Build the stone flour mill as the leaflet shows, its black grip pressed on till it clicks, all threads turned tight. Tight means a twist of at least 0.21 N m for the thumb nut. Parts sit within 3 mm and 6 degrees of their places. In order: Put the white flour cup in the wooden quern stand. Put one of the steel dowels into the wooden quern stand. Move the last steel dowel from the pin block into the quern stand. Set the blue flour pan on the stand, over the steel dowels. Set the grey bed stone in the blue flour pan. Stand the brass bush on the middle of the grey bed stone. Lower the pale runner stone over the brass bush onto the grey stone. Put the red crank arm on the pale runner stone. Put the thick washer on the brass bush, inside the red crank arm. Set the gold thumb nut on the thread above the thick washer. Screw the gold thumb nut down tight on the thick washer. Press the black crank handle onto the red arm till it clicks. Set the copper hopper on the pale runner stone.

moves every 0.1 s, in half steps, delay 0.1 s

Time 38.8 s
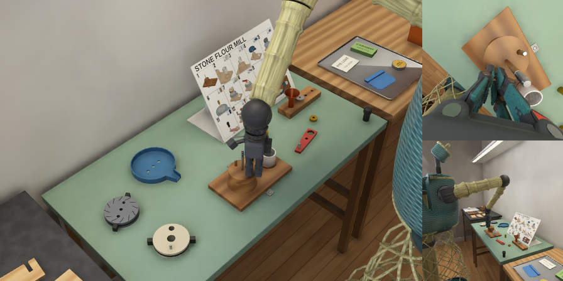C543 R522796531499600500517500599011e575655600

hold
hold
hold
hold
R501478498
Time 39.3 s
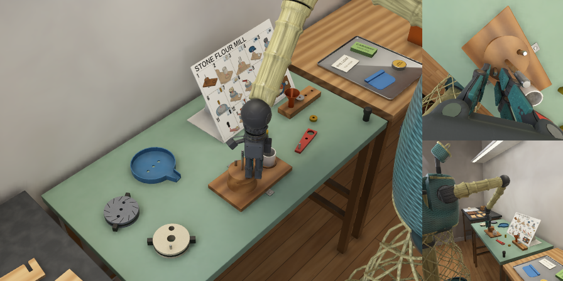C543 R522796531499600500517500599021e575656600

R501456498
R500440500503512502500
R500434500506524505500
R500426500506530505500
R500420500508534506500
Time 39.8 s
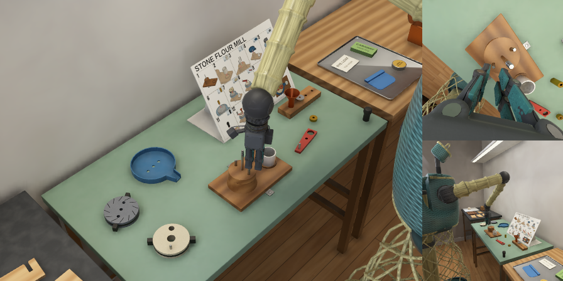C543 R522783531497600503528498596021e579642599

R500416500507536508500
R498418499506534509500
R493422502506534509500
R484428508505534506500
R469448514505530506500
